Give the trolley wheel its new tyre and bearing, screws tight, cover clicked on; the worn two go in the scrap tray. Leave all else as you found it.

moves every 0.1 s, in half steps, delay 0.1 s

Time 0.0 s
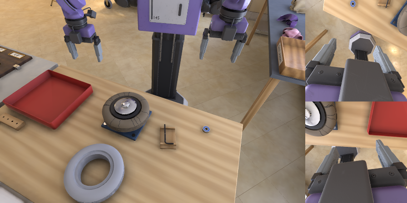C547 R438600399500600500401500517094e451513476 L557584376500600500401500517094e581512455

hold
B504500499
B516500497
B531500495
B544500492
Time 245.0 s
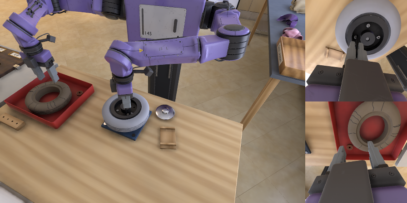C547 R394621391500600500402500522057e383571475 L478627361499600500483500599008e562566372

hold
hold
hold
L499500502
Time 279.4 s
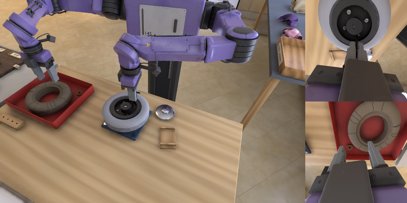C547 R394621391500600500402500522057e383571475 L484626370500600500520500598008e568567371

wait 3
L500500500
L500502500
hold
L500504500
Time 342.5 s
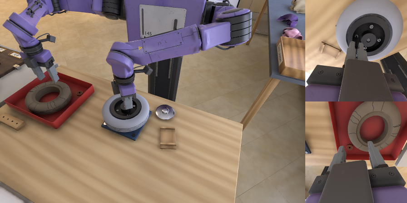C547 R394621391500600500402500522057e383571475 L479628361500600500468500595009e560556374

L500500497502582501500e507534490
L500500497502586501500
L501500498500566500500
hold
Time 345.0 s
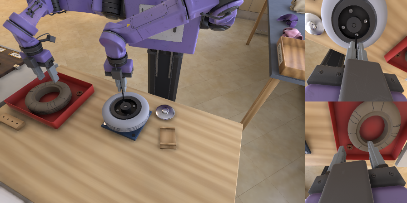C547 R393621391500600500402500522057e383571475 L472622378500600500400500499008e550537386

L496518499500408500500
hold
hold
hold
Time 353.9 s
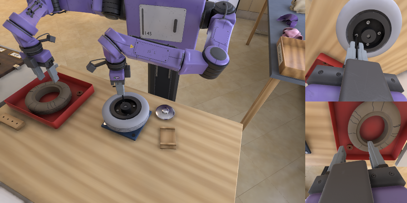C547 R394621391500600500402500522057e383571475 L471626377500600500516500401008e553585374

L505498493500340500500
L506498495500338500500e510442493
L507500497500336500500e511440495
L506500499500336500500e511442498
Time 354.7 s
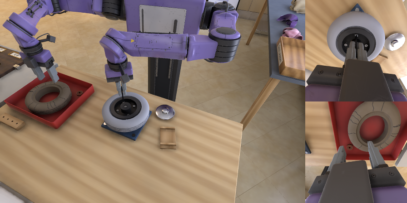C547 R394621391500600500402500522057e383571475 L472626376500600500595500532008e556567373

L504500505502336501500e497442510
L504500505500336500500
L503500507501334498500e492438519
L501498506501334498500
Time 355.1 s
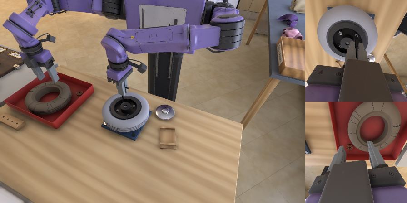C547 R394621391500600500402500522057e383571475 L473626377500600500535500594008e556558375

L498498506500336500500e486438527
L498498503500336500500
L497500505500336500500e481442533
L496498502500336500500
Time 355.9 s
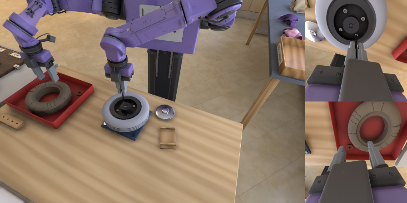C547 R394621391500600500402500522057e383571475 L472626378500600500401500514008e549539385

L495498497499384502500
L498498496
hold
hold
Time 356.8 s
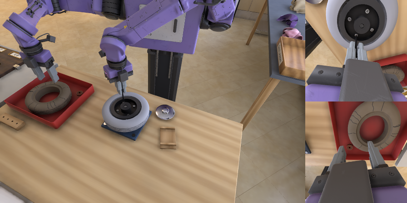C547 R393621391500600500402500522057e383571475 L471626378500600500417500444008e545532392

L500516500e497512493
hold
L500504500
hold
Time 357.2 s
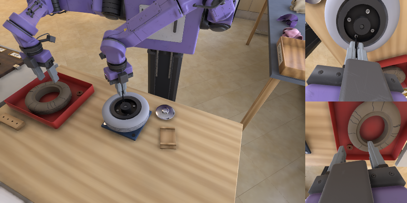C547 R394621391500600500402500522057e383571475 L471628378500600500417500444008e544533392

hold
L502500501500548500500
L503498502500598500500e523528465
L506498502500638500500
L507498500500654500500e534550448
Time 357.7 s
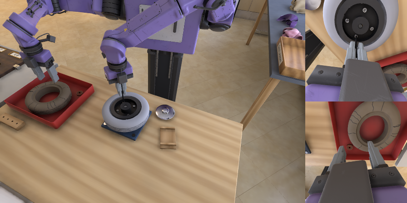C547 R393621391500600500402500522057e383571475 L471628378500600500408500462008e545535390

L508498499500660500500
L508500499500662500500e531560453
L507500497500664500500
L505500496500664500500e525566461
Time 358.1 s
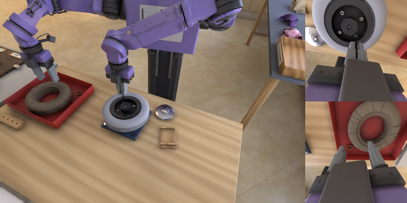C547 R394621391500600500402500522057e383571475 L472628378500600500410500545008e551542382

L505500493500664500500
L502500494500664500500e518568471
L502500494500664500500
L500500493500664500500e512568479
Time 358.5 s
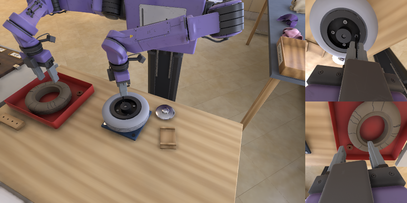C547 R394621391500600500402500522057e383571475 L473628378500600501479499598008e555552377

L499500494499664502500
L497500493499664502500e508566486
L496500495499664502500
L495500497500664500500e497564493
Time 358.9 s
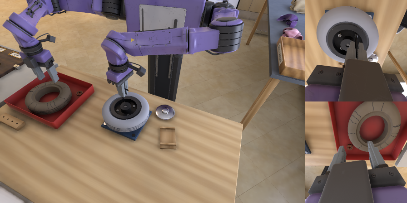C547 R393621391500600500402500522057e383571475 L473628377500600500563500578008e556562374

L494500498500664500500
L494500498500664500500e496564499
L494502501502664501500
L493502503502664501500e495562504
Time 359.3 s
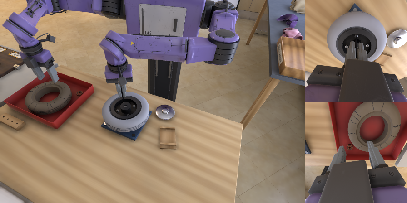C547 R394621391500600500402500522057e383570475 L472627376500600500600500500008e556572373

L495502504502664501500
L495502507499664502500e490558507
L497502505499664502500e490560510
L498500506500656500500
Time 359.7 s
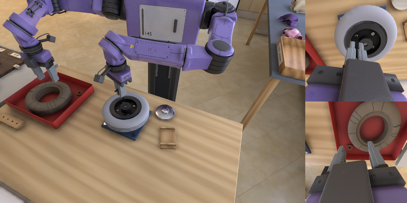C547 R394621391500600500402500522057e383571475 L471628376500600500563500422008e554581373

L499494504500614500500
L500488503500558500500
L500486500500480500500e501490498
L501488498500414500500e505466493
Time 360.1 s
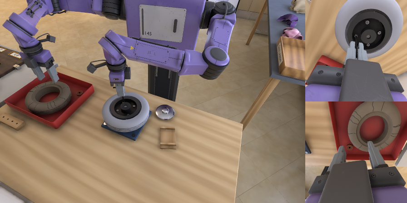C547 R393621391500600500402500522057e383571475 L471627377500600500500500400008e553587375

L502496497500368500500e509456491
L503498495500348500500
L505500493500340500500e510446493
L506498495500338500500e510446493
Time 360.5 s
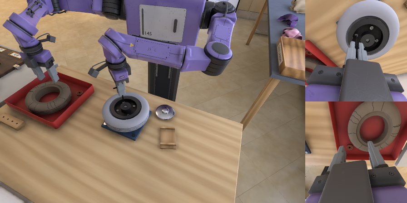C547 R394621391500600500402500522057e383571475 L471626377500600500553500415008e554581374

L508498496500336500500e512442497
L508498499500336500500e508442499
L507500500500336500500
L506500502500336500500e505442503
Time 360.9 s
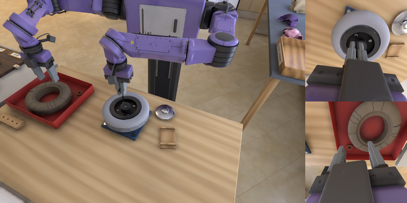C547 R394621391500600500402500522057e383571475 L472626376500600500599500488008e556572373

L505500503500336500500
L505498503500334500500e500440510
L504498505500334500500
L504498505500336500500e496438517
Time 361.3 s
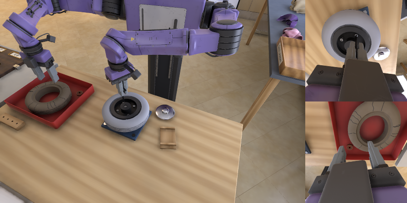C547 R394621391500600500402500522057e383571475 L473626377500600500572500570008e556562374

L503500507500336500500
L500500507502336501500e488438523
L498500506502336501500
L497498505500336500500e479440532
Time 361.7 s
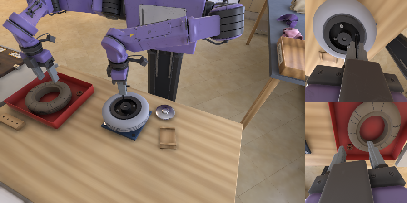C547 R394621391500600500402500522057e383571475 L473626378500600500491500600008e555552377

L498498503500336500500
L496498502500336500500e475444539
L494498501500336500500
L494498501500336500500e469448547
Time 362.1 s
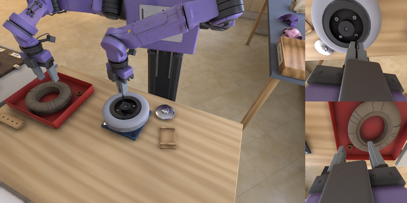C547 R394621391500600500402500522057e383571475 L472626378500600500417500555008e551542382

L494500498500336500500
L494500498500344500500e467456550
L495500497500384500500
hold
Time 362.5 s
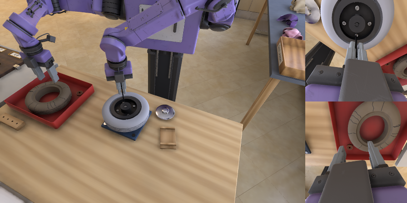C547 R394621391500600500402500522057e383571475 L471626378500600500404500471008e546534390

hold
hold
hold
hold
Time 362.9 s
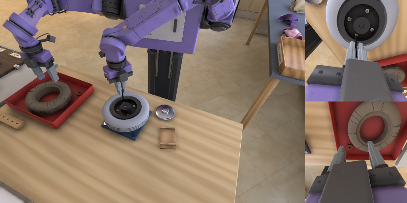C547 R394621391500600500402500522057e383571475 L471626378500600500417500444008e544532393

hold
L502506501
L503512500
L503514500
hold
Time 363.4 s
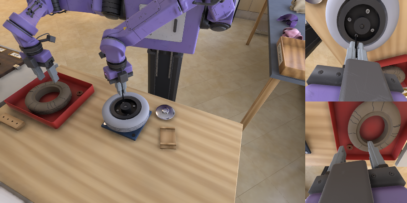C547 R394621391500600500402500522057e383571475 L471627378500600500417500444008e544532393

L500504500
hold
hold
L502500501499548502500e514514480
L503500502499598502500
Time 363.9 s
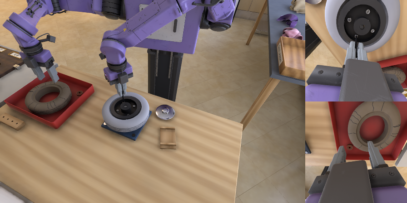C547 R394621391500600500402500522057e383571475 L471628378500600500417500444008e543532392

L506500502500638500500e534542453
L507500500500656500500
L507500500500660500500e534556448
L506500499500662500500
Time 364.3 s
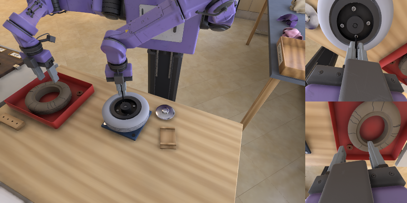C547 R394621391500600500402500522057e383571475 L472628378500600500400500502008e548537387

L504500498500662500500e530562455
L505500496500664500500
L503500495500664500500e524564466
L505500493500664500500
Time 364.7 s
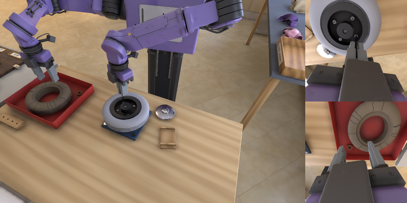C547 R394621391500600500402500522057e383571475 L473628378500600500438500579008e552546380

L502500494500664500500e516564474
L500500493500664500500e516566477
L499500494499664502500
L497500493499664502500e509566484
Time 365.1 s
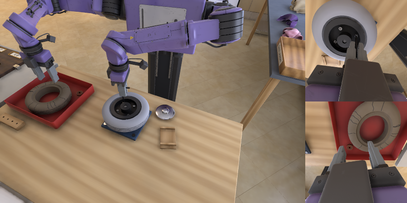C547 R393621391500600500402500522057e383571475 L473628377500600500523500597008e555556375

L496500495499664502500
L495500497500664500500e499566492
L495500497500664500500
L494500498500664500500e498564496
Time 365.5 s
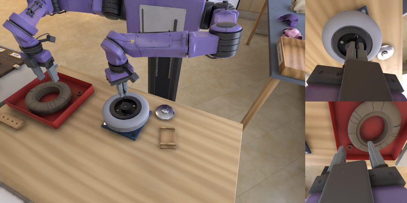C547 R394621391500600500402500522057e383571475 L472628376500600500590500543008e556566373

L494502501500664500500
L494502501500664500500e490562503
L495502504500664500500
L497502505502664501500e493562507
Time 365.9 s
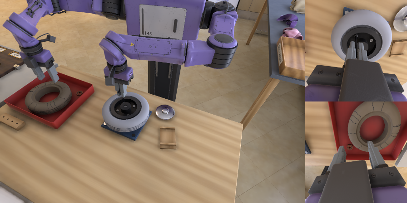C547 R394621391500600500402500522057e383571475 L471628376500600500590500457008e555575373

L495502507502664501500
L498500506502656501500e493556510
L499494504500614500500
L500488503500558500500
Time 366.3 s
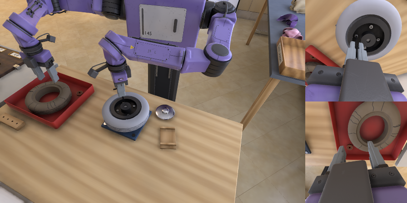C547 R394621391500600500402500522057e383571475 L471628377500600500524500403008e554584374

L500486500500480500500
L501490498500414500500e505464493
L503496495500368500500e509452491
L503498495500348500500e510450493
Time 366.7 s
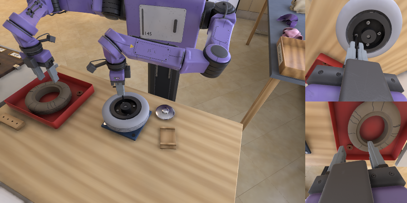C547 R393621391500600500402500522057e383571475 L471626377500600500516500401008e554583374

L505498493500340500500
L505498496500338500500e508444496
L507500497500336500500
L507500500500336500500e507444500
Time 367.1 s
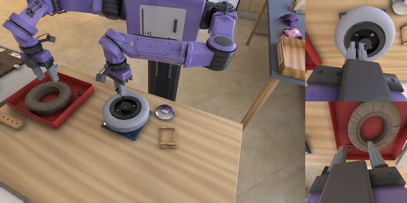C547 R394621391500600500402500522057e383571475 L471626376500600500584500446008e555575373

L507500500500336500500
L507498500500336500500e504442505
L506498502500334500500
L505498503500334500500e499438512
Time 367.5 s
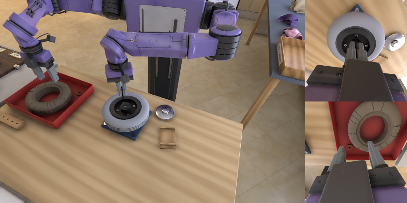C547 R394621391500600500402500522057e383571475 L472626376500600500595500531008e556566373

L504500505502336501500
L503500507502336501500e493440517
L501500506502336501500
L501498506501336498500e484440526
